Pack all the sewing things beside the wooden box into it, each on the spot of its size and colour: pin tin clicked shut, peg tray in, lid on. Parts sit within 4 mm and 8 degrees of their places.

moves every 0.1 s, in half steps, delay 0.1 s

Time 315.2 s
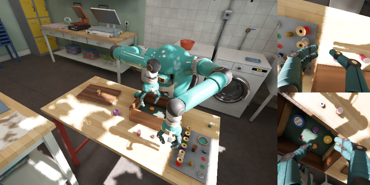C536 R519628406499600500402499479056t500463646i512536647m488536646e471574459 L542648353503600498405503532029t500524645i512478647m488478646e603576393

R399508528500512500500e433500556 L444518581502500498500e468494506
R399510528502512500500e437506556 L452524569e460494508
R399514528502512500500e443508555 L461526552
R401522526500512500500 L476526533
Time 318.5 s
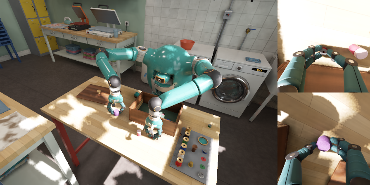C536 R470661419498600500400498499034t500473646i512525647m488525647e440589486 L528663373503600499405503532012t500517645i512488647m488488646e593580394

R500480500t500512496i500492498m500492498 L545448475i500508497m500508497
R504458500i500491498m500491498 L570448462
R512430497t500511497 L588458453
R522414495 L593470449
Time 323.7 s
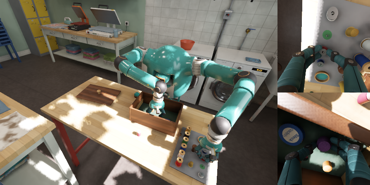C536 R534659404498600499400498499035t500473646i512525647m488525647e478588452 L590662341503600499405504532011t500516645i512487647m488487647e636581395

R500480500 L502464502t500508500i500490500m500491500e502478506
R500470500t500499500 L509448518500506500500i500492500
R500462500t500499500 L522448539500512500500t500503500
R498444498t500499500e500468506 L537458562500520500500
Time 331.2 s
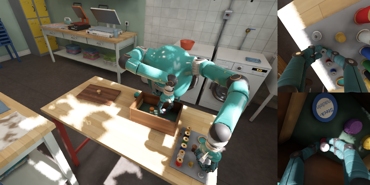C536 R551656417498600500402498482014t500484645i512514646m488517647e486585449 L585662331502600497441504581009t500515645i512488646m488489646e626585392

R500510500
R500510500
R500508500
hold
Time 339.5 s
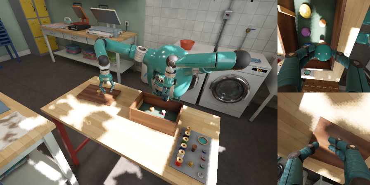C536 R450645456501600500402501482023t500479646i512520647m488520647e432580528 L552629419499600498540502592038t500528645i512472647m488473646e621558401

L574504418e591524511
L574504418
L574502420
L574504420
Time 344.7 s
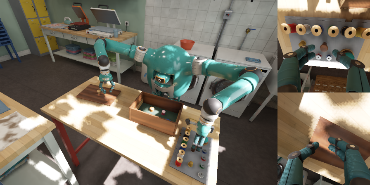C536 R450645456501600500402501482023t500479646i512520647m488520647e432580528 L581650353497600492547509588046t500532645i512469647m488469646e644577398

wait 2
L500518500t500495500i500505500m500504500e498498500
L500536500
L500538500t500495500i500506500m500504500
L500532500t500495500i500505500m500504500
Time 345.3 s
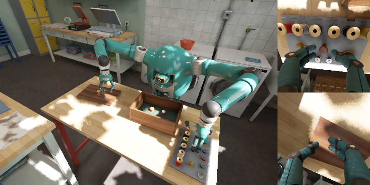C536 R450645456501600500402501482023t500479646i512520647m488520647e432580528 L581655353497600492547508588038t500528645i512473647m488472646e643578398

L500522502m500504500
L500516502t500499500m500501500
Lt500495499i500505499m500503500
Lt500499500i500501500m500501500
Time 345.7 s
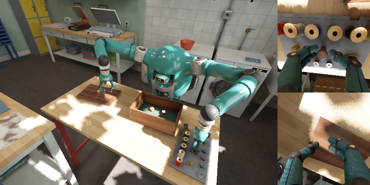C536 R450645456501600500402501482023t500479646i512520647m488520647e432580528 L581659353497600492547508588031t500524645i512477647m488476646e643580397

Lt500496499i500503499m500503500
Lt500501500i500498500m500501500
R498498500500498500500t500496500i500504500m500503500 Lt500497500i500504500m500503500
R492486506500490500500t500495500i500505500m500505500 L500502500t500497501m500504501
R483476515498478500500m500504500 Lm500504500
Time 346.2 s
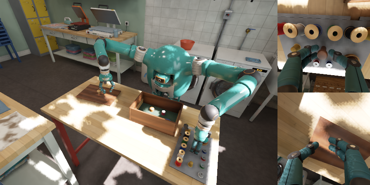C536 R450644456501600500402501480027t500477646i512521647m488521647e432580528 L581659353497600492547509588024t500521645i512480646m488479646e642580397

R471482526496458500500 L500502500t500496500i500505500m500505500
R462492534496444502500 Lt500495500m500505500
R458502538496438502500 Lt500495500i500505500m500505500
R454510539496436502500 Lt500495500i500505500m500505500
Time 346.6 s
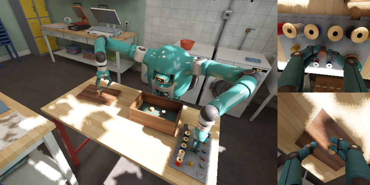C536 R443641462500600498414499449033t500474646i512524647m488524647e433579536 L581660353497600492547509588014t500516645i512485646m488484647e642580397

R454514541498434504500 Lt500501500i500505500m500505500
R456516538498436504500 Lt500499500i500501500m500501500
R462518534498444504500 Lt500489496i500507497m500507497
R467520528498454504500 Lt500478489i500514493m500514493
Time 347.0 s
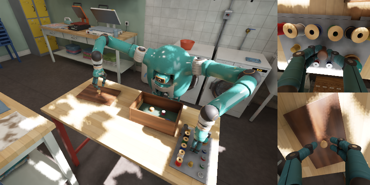C536 R433644470499600495447495415033t500474646i512524647m488524647e435579547 L581660353496600492547509588011t500515646i512488647m488487647e642580397

R477522521498464502500 Lt500472484i500520490m500520490
R485522515498476502500 Lt500474485
R492520506 Lt500475486
R498516502 L500496500
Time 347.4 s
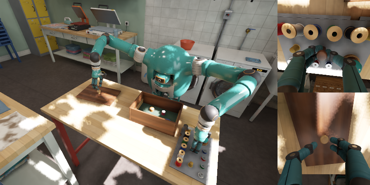C536 R428649475498600494468493405033t500474646i512524647m488524647e437578552 L581660353497600492547508588006t500512645i512490646m488488646e642580397

R500508500500500500500 L500482500
L500464500
L500442500
L498422500
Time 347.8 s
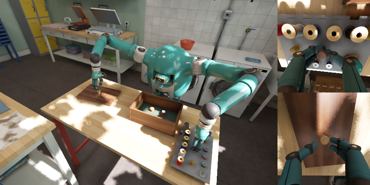C536 R428651474498600494468493405033t500474646i512524647m488524647e437578552 L581655353497600492547509588006t500512645i512490646m488488646e643579398

L498408500
L496404504500496500500e501466512
L485408519502482500500e493462510
R500502500 L470416536502466500500e486468507
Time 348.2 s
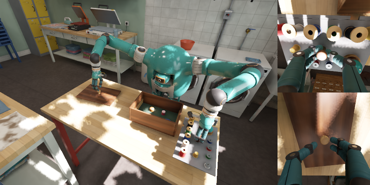C536 R428650474498600494468493405033t500474646i512524647m488524647e437578552 L581636354496600492544509589006t500512645i512490646m488488646e644573400

L459434550502454500500e480470505
L453452557502448500500e476472503
L451462561502446500500e470472502
L451470561502444500500e468472502
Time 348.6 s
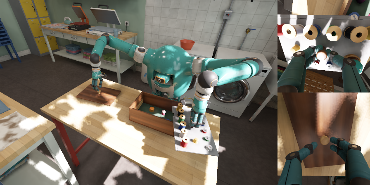C536 R428651474498600494468493405033t500474646i512524647m488524647e437579551 L571623365499600493511507599005t500512645i512490646m488488646e640566401

L451478561502444500500e464474500
L451480561502444500500e462474502
L449484561500442500500e460476502
L451486561500442500500e456474504
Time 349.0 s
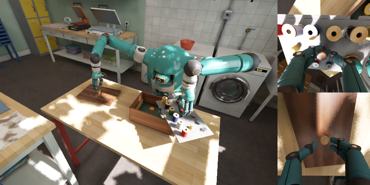C536 R428651474498600494468493405033t500474646i512524647m488524647e437578551 L561618378502600494469506595005t500512645i512490646m488488646e633560402

L451486561500444500500
L451494563500444500500
L449500561498442500500
L451506559498444500500
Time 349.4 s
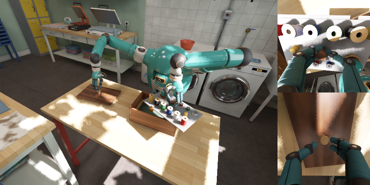C536 R428651474498600494468493405033t500474646i512524647m488524647e437578552 L550616392505600495432507573005t500512645i512490646m488488646e622555403

L459518552500452500500e450482509
L466528544500460500500
L477530527498472500500
L489530515500484500500
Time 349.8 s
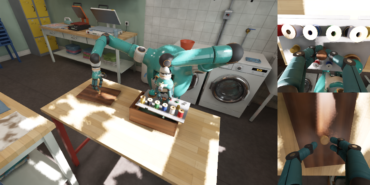C536 R428651474498600494468493405033t500474646i512524647m488524647e437578551 L541621403507600496412508547005t500512645i512490646m488488646e612551404

L494522506
L498514502500498500500
L500510502
L500506500
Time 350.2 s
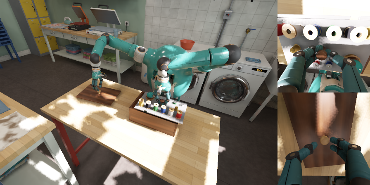C536 R428651474498600494468493405033t500474646i512524647m488524647e437578551 L540626404507600496410508542005t500512645i512490646m488488646e609553403

L500502500
Lm500521490
hold
hold
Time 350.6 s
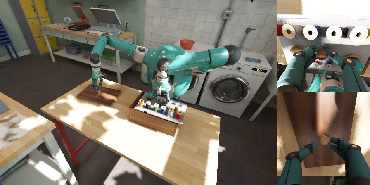C536 R428651474498600494468493405033t500474646i512524647m488524647e437578551 L540627404507600496410508542005t500512645i512490646m488488646e609553403

hold
L495500510494502498500
L491504521488504499500
L489506527490502499500
L489508527492502498500
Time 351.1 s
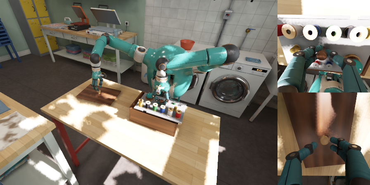C536 R428651474498600494468493405033t500474646i512524647m488524647e437578551 L539628406508599492410511543005t500512645i512490646m488488646e607552404

L489508525
L489506521
L491504517
L495504514
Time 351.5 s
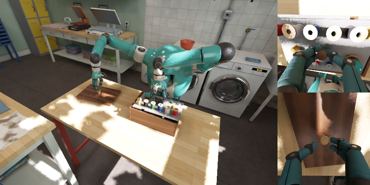C536 R428651474498600494468493405033t500474646i512524647m488524647e437578551 L537630411508599488411513543005t500512645i512490646m488488646e602551405

L497502512e490494507
L497502510e490494507
L496502508
L498504504502500500500
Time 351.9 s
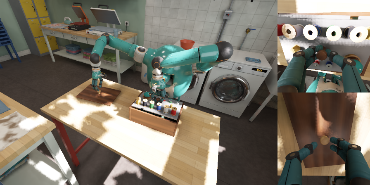C536 R428651474498600494468493405033t500474646i512524647m488524647e437578551 L536631414508599488411513543005t500512645i512490646m488488646e600550406

L500506500504500500500
L500510500506500500500
L500510500506500502500
L500510500506500502500
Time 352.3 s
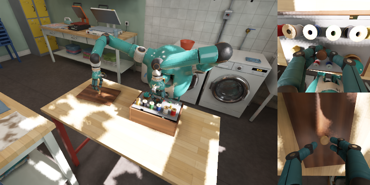C536 R428651474498600494468493405033t500474646i512524647m488524647e437578551 L536632414509599490411512544005t500511644i512490646m488488646e600552405

L500508500506500502500
L502506498
L502504498504500500500
L502504496
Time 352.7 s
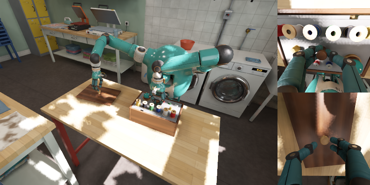C536 R428651474498600494468493405033t500474646i512524647m488524647e437578551 L536635413507600494411509544005t500511645i512490646m488488646e601554404

hold
hold
hold
L500508500
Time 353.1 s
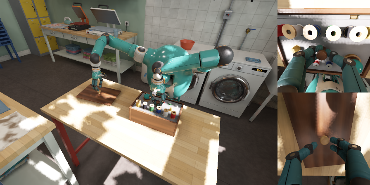C536 R428651474498600494468493405033t500474646i512524647m488524647e437578551 L536635413508600496411509544005t500511645i512490646m488488646e601554403

L500518500
L500524500
L500526500
L500528502
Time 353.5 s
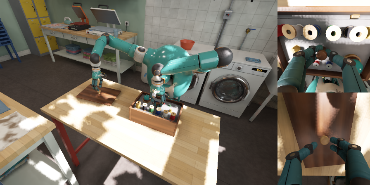C536 R428651474498600494468493405033t500474646i512524647m488524647e437578551 L536639413508600496411509544005t500511645i512490646m488488646e600556403

L502526502
L500520500
L500516500
L500510500e494500502
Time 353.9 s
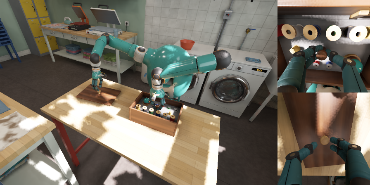C536 R428651474498600494468493405033t500474646i512524647m488524647e437578551 L536645413508600496411509544005t500511645i512490646m488488646e599559401

L500506500
hold
Lt500476487m500521489
hold
